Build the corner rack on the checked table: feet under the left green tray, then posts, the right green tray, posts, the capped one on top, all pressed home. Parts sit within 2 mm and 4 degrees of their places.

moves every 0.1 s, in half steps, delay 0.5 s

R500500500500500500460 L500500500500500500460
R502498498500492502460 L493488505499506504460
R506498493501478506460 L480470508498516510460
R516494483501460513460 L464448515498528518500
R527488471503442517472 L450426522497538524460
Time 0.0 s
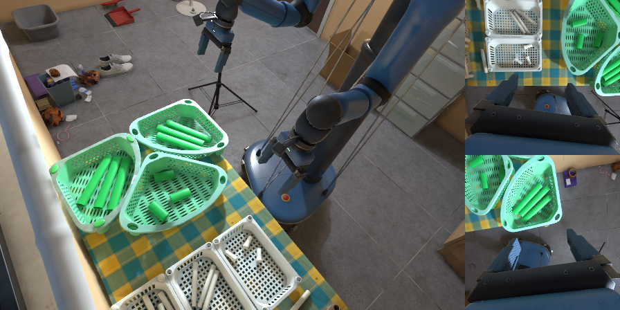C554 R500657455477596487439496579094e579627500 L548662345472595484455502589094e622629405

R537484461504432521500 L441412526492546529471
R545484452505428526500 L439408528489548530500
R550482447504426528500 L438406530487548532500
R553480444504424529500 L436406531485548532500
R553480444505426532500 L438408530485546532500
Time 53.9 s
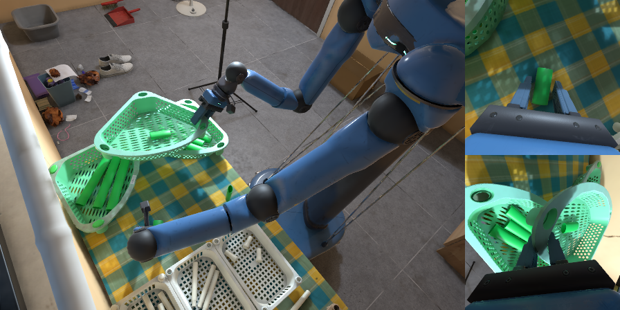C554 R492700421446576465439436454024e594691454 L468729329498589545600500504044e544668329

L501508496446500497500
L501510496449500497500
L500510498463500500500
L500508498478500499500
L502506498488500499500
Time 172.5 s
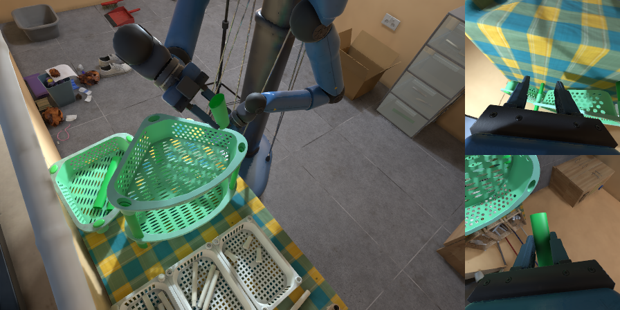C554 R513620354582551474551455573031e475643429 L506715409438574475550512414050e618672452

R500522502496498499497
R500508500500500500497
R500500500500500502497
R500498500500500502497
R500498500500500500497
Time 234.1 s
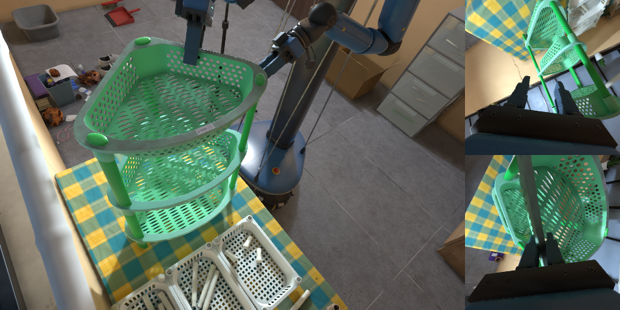C554 R491602377490582444487443419019e522599470 L536631410432557455514449415050e647623463

hold
hold
hold
hold
hold
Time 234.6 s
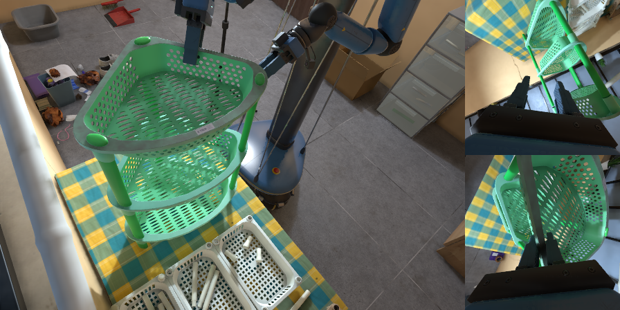C554 R491602377490583445487444418019e521599470 L536631410432557455514449415050e647623463

hold
hold
R500500500
R500502500
R502504500
R502504500
R500502500
hold
R500498502
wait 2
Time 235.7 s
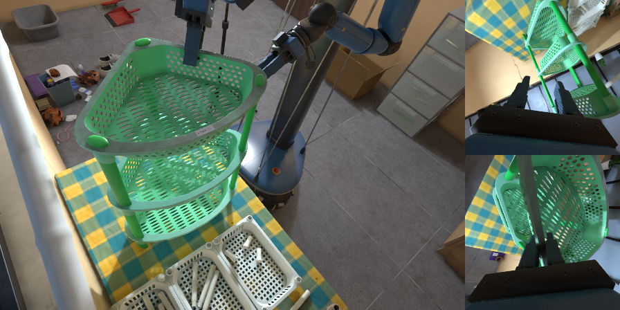C554 R491603377490583445487444418019e521599470 L536631410432557455514449415050e647623463

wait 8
R500502500498498502500
R500506500
R500508502498500502500
R502506502
R502504500498500500500
hold
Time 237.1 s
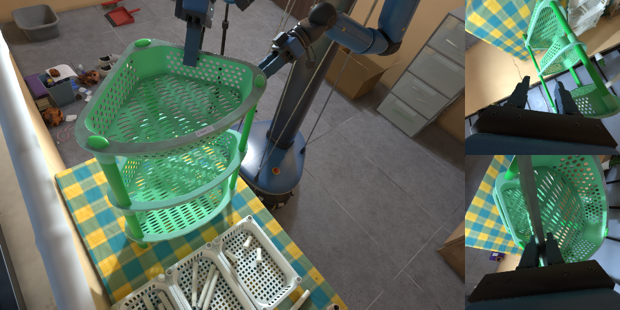C554 R491603377490583445487444418019e522599470 L536631410432557455514449415050e647623463

hold
hold
R500502500
hold
hold
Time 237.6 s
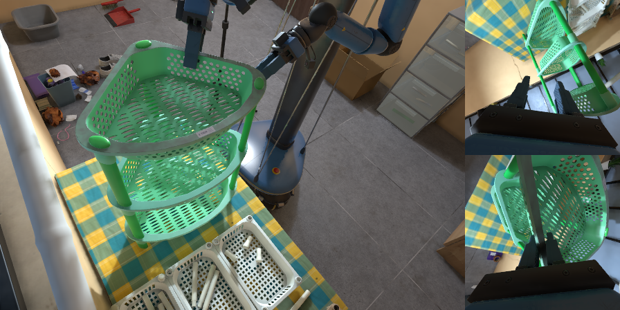C554 R491604377488582444489443419019e522600471 L536631410432557455514449415050e647623463

hold
hold
R500498500
R500494500
R500492498
R500490498500500498500
R500492500
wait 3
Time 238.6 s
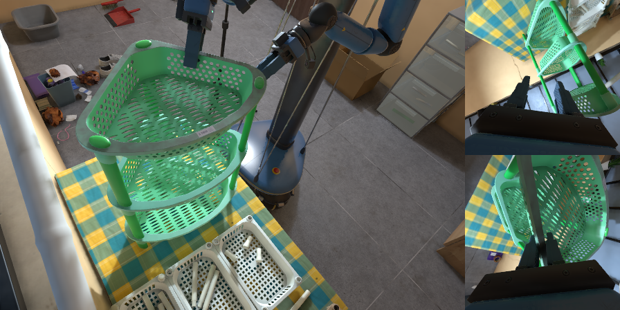C554 R491604377489582444488443419019e522600471 L536631410432557455514449415050e647623463

hold
hold
hold
hold
hold
hold
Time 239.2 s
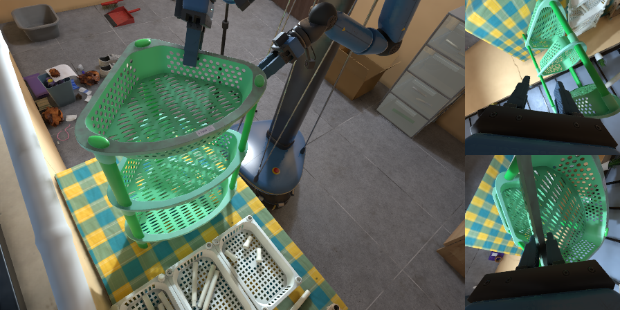C554 R491603377490583445488444418019e521599470 L536631410432557455514449415050e647623463

hold
hold
R502498502
hold
hold
hold
R500498500
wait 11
R502500500498502502500
R502504502
R500508502
R500508502498500500500
R500504500
R500500500
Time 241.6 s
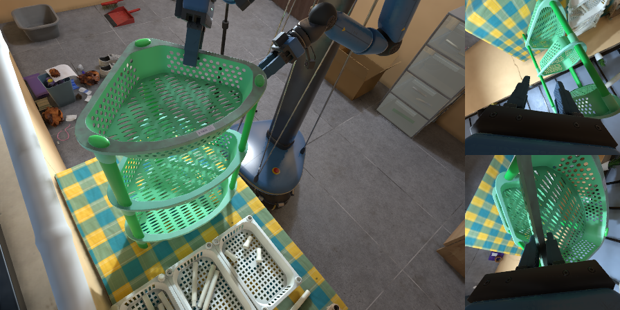C554 R491603377490583445488444418019e522599470 L536631410432557455514449415050e647623463

R500498500498500502500
hold
hold
hold
hold
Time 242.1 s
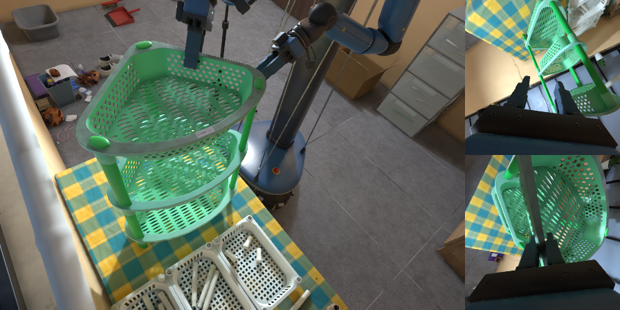C554 R491605377489582444487443419019e522601472 L536631410432557455514449415050e647623463

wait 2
R500502502498500500500
R500506502496500499500
R500508502496500499500
R500508502497500497500
R500510502497500497500
R500510500496500499500
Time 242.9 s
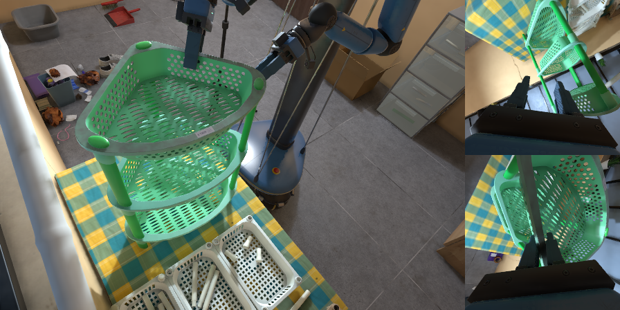C554 R491605377489582444488443419019e522601472 L536631410432557455514449415050e647623463

R502504500
hold
R500498500
R500496500
hold
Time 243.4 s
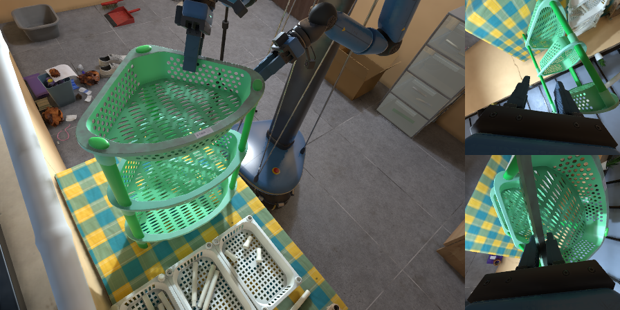C554 R490607377490581442486441420019e522603474 L536631410432557455514449415050e647623463

R500496500
hold
hold
hold
hold
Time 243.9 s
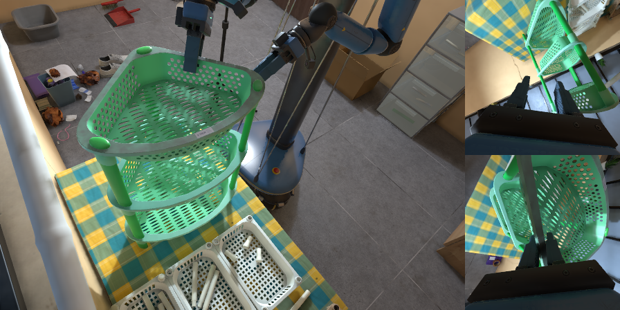C554 R491608377490580441486440421019e522603474 L536631410432557455514449415050e647623463

hold
hold
hold
R500498500500500500531
hold
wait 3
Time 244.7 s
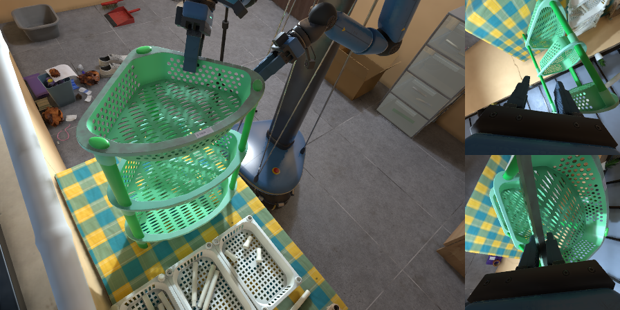C554 R490607377490580441486440421019e522603474 L536631410432557455514449415050e647623463

hold
hold
hold
hold
R502486511
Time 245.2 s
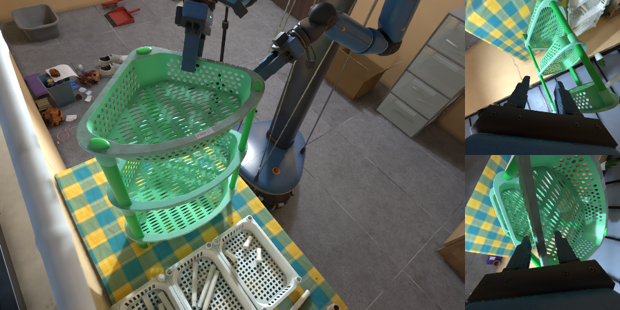C554 R490607377490580441486441421050e522603474 L536631410432557455514449415050e647623463

R505470524
R513460535
R519454545
R524454548
R527460547
R525468538
R519478527
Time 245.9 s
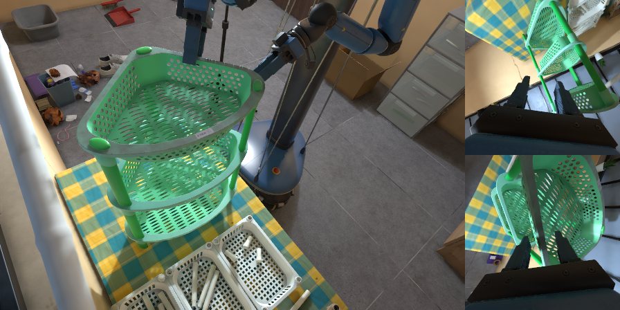C554 R491603381490580441487440421050e522603474 L536631410432557455514449415050e647623463

R511490515
R503496505
L500500500
hold
R500500500
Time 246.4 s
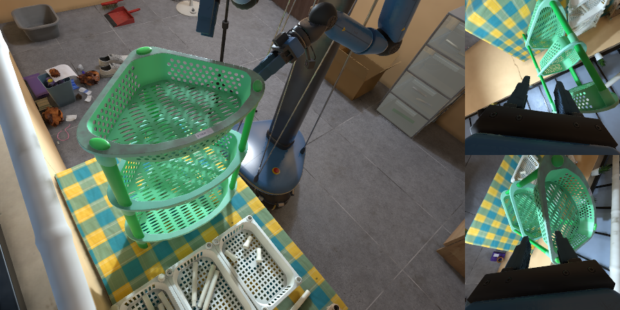C554 R498592393490580441487440421050e523605476 L536631410432557455514449415050e647623463

hold
hold
hold
hold
hold
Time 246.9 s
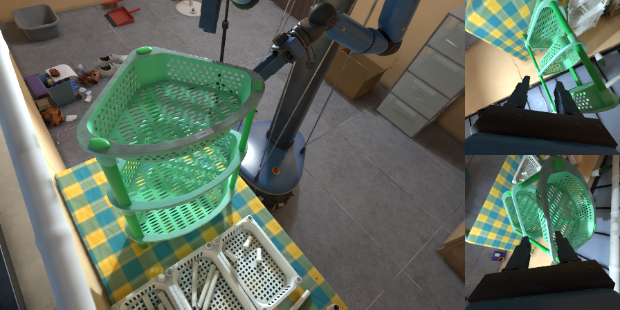C554 R498591394490580441486440421050e524605476 L536631410432557455514449415050e647623463

hold
hold
hold
hold
hold
